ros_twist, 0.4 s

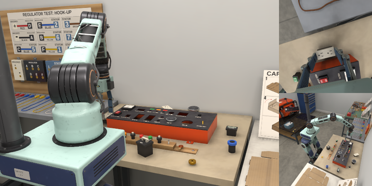R 609 286 51, 0 0 -100, 100 -3 0, 71. Base. Camera -578 -494 560, 86 43 -28, 43 -90 -6

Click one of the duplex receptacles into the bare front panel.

twist: {linear: {x: -0.011, y: -0.087, z: 0.176}, angular: {x: 0.00, y: 0.00, z: 0.00}}
gripper: {position: 0.059}
cmd_vel: {linear: {x: 0.000, y: 0.000}, angular: {z: 0.000}}
